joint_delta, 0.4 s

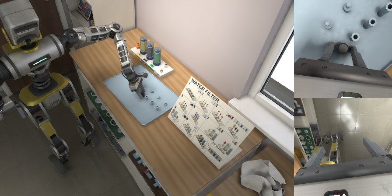R joints -12 112 33 132 -61 90 -129, 288 -283 298, 0 0 -100, 0 -100 0, 110. L joints 45 78 -73 107 -133 56 71, 425 427 26, 38 19 -91, 46 -89 0, 48. Torso joints 451. Base. Camera 1129 -305 1111, -45 50 -74, 74 67 0

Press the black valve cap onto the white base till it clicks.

L500501500501500500500471 B500500500
